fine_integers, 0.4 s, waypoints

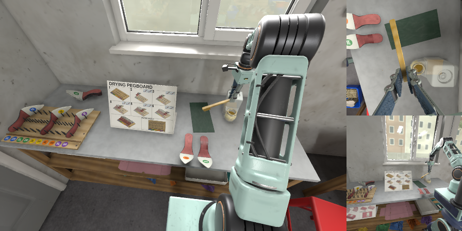R 608 -117 246, 0 0 -100, 99 12 0, 13. Base. Head 6 49. Camera -2 143 761, 66 7 -75, 10 -99 0
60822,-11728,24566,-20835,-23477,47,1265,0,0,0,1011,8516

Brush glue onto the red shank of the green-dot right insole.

63395,-11094,27445,-20949,-24241,910,913,-1,9,1,982,8502
